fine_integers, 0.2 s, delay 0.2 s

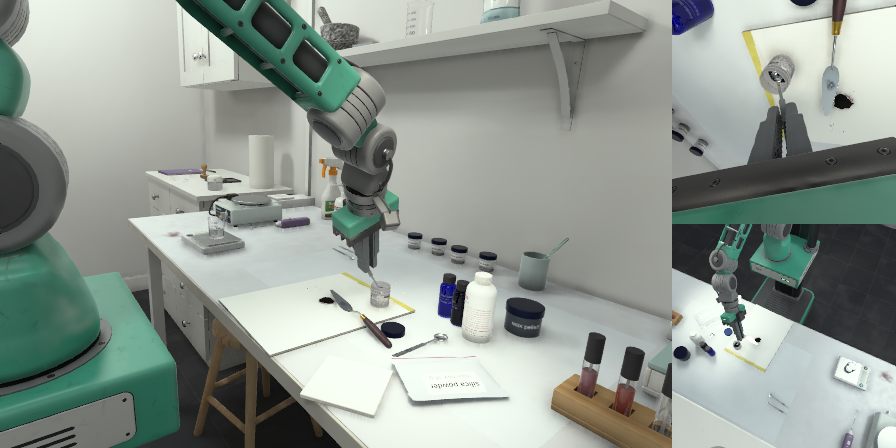R 584 74 93, 38 33 -87, -92 6 -38, 8. Camera 84 -476 348, 59 77 -24, 80 -60 4
58389,7361,9313,-18550,18466,-471,754

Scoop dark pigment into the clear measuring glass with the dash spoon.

59318,7260,9502,-22928,16226,2272,18
